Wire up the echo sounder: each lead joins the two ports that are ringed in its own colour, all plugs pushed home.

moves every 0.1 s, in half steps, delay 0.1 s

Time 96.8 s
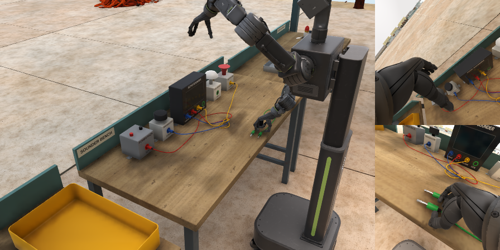C530 R592738634481591464411500546014t514520590i514558592m506536562r492534555l482532550e651696710 L515608644500600500584500445081t513510603i518411604m503410605r489410602l476412586e557581561

R492512506
R497510503
Ri500500499
hold
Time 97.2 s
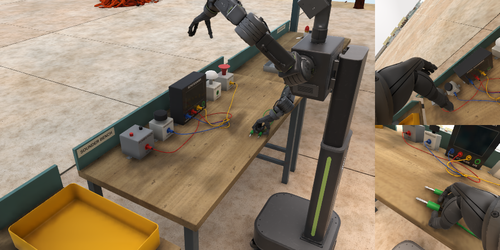C530 R590741635481591463411500546014t514520590i514558592m506536562r492534555l482532550e651696709 L515608644500600500584500445081t513510603i518411604m503410605r489410602l476412586e557581561

hold
R502500501
hold
hold
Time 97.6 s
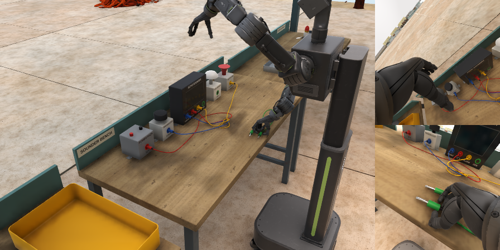C530 R590742635481591463411500546014t514520590i514558591m506536562r492534555l482532550e651697709 L515608644500600500584500445081t513510603i518411604m503410605r489410602l476412586e557581561

hold
R504498499t501503500i500498500
Rt501505500i501496500
Ri501496500
Ri500496500
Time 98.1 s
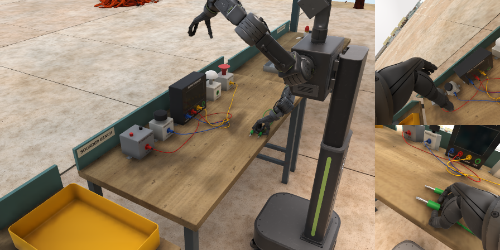C530 R591742635481591463411500546011t514523590i514556591m506536562r492534555l482532550e651697709 L515608644500600500584500445081t513510603i518411604m503410605r489410602l476412586e557581561

R502498499t500502500i500496501
Ri500496501
Rt500502500i501495500
Rt500500499i500498499
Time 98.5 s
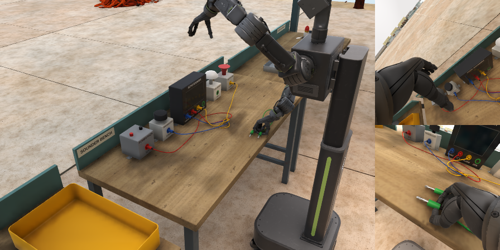C530 R591742635481591463411500546006t515526591i515551592m506536562r492534555l482532550e651697709 L515608644500600500584500445081t513510603i518411604m503410605r489410602l476412586e557581561

Rt501503498i501496497m500501499r500500499l500501499
Rt501507496i501493495m500500497r500500497l500500498
R502494501t501509496
R502488501t501509497i502492497m500500497l501500498
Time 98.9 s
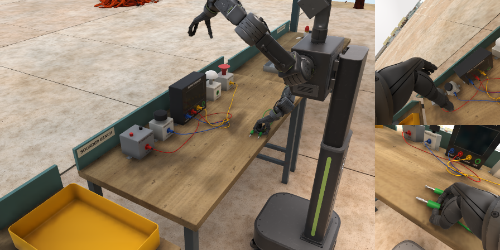C530 R591742635481591463411500546004t515526590i515549591m506537561r492534554l482533549e651697709 L515608644500600500584500445081t513510603i518411604m503410605r489410602l476412586e557581561

R502480501m500500497r500500498l501500498
R502472501r500500498
R502464499m500500497r500500498l500500498
R502460499
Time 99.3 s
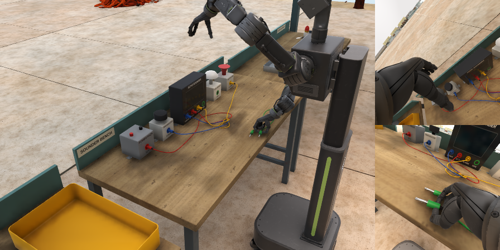C530 R591739635481591463411500546003t515527590i517549592m506536557r492534551l483533547e651696709 L515608644500600500584500445081t513510603i518411604m503410605r489410602l476412586e557581561

R502470499t501509496i500492495m500500497r500500498l500500498
R502484501
hold
Ri501492496m500501499r499501499l500501499
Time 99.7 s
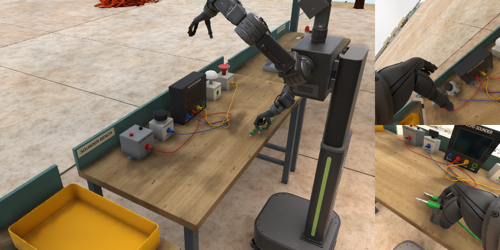C530 R591734635481591463411500546003t515527590i516549591m506536554r492533549l482533545e651696710 L515608644500600500584500445081t513510603i518411604m503410605r489410602l476412586e557581561

hold
hold
hold
R488480511r500501499l500501499
